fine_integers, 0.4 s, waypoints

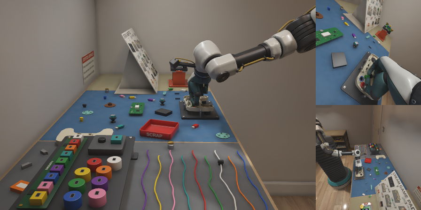R 264 -671 36, 0 0 -100, -40 -92 0, 1, tips 17 34 107, 18 57 108, 7 43 69, -10 41 61, -21 40 56. Base. Camera 870 176 372, -45 -84 -31, -88 48 0
26400,-67084,3600,-30731,6330,55,135,1704,3364,10665,1842,5663,10830,657,4335,6919,-958,4060,6135,-2128,4008,5588,0,0,0

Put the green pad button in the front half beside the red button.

26130,-67105,3225,-30725,6331,45,0,1696,3495,10611,1840,5410,10705,649,4337,6988,-963,4070,6105,-2101,4009,5590,-3,-10,0
